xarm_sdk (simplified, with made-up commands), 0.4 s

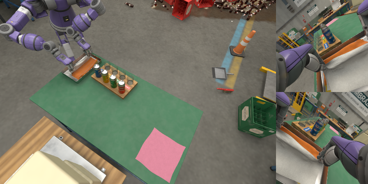R 567 -169 81, 16 7 -98, 88 44 17, 0, tips 12 38 124, 24 44 123, 3 49 126, -12 47 121. L 490 4 81, 17 7 -98, -88 -43 -18, 0, tips 15 -40 125, 18 -53 126, 3 -47 125, -13 -46 122. Base. Camera 1500 -211 1035, -41 34 -85, 55 83 6
right.set_servo_cartesian([566.9, -169.0, 80.6, 170.0, 0.7, 116.1])
right.set_gripper_position(0)
right.move_thumb(11.8, 37.6, 123.9)
right.move_index(24.3, 43.7, 123.4)
right.move_middle(3.1, 49.3, 125.6)
right.move_ring(-12.5, 46.9, 121.4)
left.set_servo_cartesian([489.6, 3.8, 80.5, -169.5, -0.3, -64.2])
left.set_gripper_position(0)
left.move_thumb(15.0, -40.4, 125.0)
left.move_index(18.0, -53.1, 126.2)
left.move_middle(3.1, -47.4, 125.2)
left.move_ring(-12.9, -46.5, 121.8)
base.move(0.0, 0.0, 0.0)

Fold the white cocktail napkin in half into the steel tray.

right.set_servo_cartesian([586.8, -160.2, 65.6, 167.8, 0.8, 116.1])
right.move_thumb(17.7, 57.9, 115.5)
right.move_index(19.1, 35.3, 119.0)
right.move_middle(4.4, 41.4, 121.6)
right.move_ring(-12.5, 46.8, 121.4)
left.set_servo_cartesian([509.6, 13.4, 64.5, -167.1, -0.7, -64.0])
left.move_thumb(17.1, -65.4, 114.2)
left.move_index(19.4, -36.6, 120.0)
left.move_middle(4.2, -42.0, 122.4)
left.move_ring(-12.9, -47.1, 121.8)
base.move(0.0, 0.1, 0.0)
